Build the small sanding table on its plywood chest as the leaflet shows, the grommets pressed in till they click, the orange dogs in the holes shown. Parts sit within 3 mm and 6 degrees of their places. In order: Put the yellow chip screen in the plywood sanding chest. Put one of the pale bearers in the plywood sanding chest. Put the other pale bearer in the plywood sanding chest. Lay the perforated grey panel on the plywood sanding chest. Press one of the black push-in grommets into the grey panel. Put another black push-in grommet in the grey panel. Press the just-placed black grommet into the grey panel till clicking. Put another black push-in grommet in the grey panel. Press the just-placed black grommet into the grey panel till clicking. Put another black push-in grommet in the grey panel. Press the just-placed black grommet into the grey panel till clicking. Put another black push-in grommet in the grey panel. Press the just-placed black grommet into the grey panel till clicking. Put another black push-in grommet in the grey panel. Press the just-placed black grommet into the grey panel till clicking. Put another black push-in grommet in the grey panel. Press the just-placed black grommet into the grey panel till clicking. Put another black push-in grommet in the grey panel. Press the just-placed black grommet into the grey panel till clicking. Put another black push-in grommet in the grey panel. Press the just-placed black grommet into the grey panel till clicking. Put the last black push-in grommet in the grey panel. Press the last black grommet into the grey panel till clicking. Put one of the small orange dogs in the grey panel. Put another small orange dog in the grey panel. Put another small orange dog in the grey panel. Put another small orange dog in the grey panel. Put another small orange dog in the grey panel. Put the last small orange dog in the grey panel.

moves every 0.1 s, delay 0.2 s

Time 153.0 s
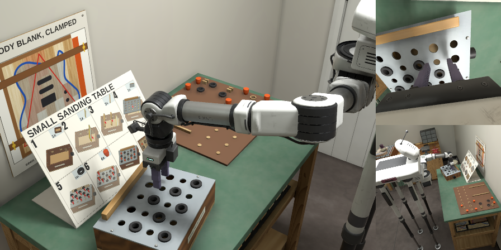C534 R484695479500600500535500594043e564620441

R518503552500496500500
R518504552500496500500
R517505552501496500500
R517505552501496500500
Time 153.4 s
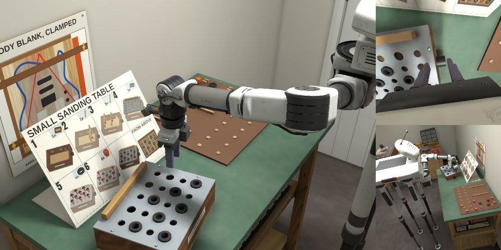C534 R492696501499600500530501596043e559617446

R518505552500496500500
R518505552500496500500
R518505552501496500500
R518505551501497499500
